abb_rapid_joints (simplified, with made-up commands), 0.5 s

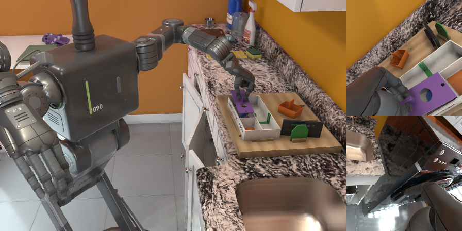R joints 14 111 19 118 -76 76 -146, 349 -362 1264, 0 0 -100, 100 0 0, 96, tips 15 -12 123, 21 106 124, 4 106 125, -13 107 122, -28 104 102. L joints 95 115 -94 134 55 -76 67, 265 513 1037, 0 0 -100, -71 -71 0, 4, tips 14 -35 125, 21 -54 126, 3 -54 125, -10 -40 66, -21 -39 59. Torso joints 355. Base. Camera 819 -566 1663, -55 65 -52, 76 65 0
T_ROB_R: MoveAbsJ [13.7,110.9,19.3,118.3,-75.6,76.1,-145.7], v10, fine, tool0;
T_ROB_R: g_MoveTo 96.0;
T_ROB_R: Set_thumb [14.9,-12.0,123.1];
T_ROB_R: Set_index [21.1,105.6,124.2];
T_ROB_R: Set_middle [3.9,106.3,125.3];
T_ROB_R: Set_ring [-12.5,106.7,121.6];
T_ROB_R: Set_little [-28.2,104.4,102.2];
T_ROB_L: MoveAbsJ [94.6,115.4,-93.8,134.0,54.9,-75.8,67.3], v10, fine, tool0;
T_ROB_L: g_MoveTo 3.6;
T_ROB_L: Set_thumb [14.2,-35.3,124.8];
T_ROB_L: Set_index [21.1,-53.5,125.7];
T_ROB_L: Set_middle [3.3,-54.3,124.6];
T_ROB_L: Set_ring [-9.7,-40.4,65.8];
T_ROB_L: Set_little [-21.4,-39.0,59.4];
Set_torso [355.2];
Set_base [0.0,0.0,0.0];

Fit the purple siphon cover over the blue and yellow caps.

T_ROB_L: MoveAbsJ [94.5,115.4,-94.1,133.8,54.7,-75.3,67.5], v10, fine, tool0;
T_ROB_L: g_MoveTo 0.0;
T_ROB_L: Set_thumb [13.5,-47.9,120.7];
T_ROB_L: Set_index [20.4,-45.4,122.6];
T_ROB_L: Set_middle [4.0,-48.5,121.5];
T_ROB_L: Set_little [-21.2,-38.9,59.5];
